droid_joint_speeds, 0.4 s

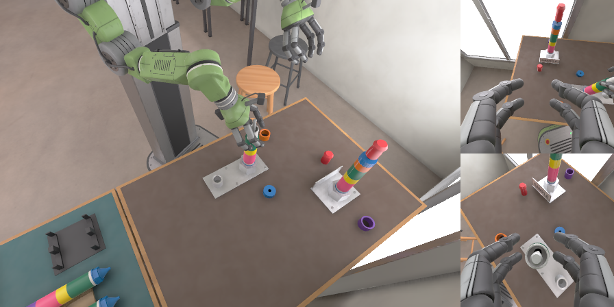R joints -3 -40 56 94 44 -97 93, 471 -111 190, 46 28 -84, 52 -86 0, 54, tips 18 -35 146, 18 35 147, -18 35 147, -18 -35 147. L joints 1 -53 70 106 42 -100 106, 467 155 309, 64 -18 -74, -28 -96 0, 44, tips 18 30 147, 18 -30 146, -18 -30 146, -18 30 147. Torso joints 787. Camera 670 -509 747, -33 45 -83, 80 60 1

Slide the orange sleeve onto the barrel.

[0.12, -0.38, 0.35, 0.34, 0.26, -0.45, 0.19, 0.57, 0.000, 0.000, 0.000, 0.000, 0.000, 0.000, 0.000, 0.000, 0.000, 0.000, 0.000, 0.000, 0.00, 0.00, 0.00, 0.00, 0.00, 0.00, 0.00, 0.65, 0.000, 0.000, 0.000, 0.000, 0.000, 0.000, 0.000, 0.000, 0.000, 0.000, 0.000, 0.000, 0.000]
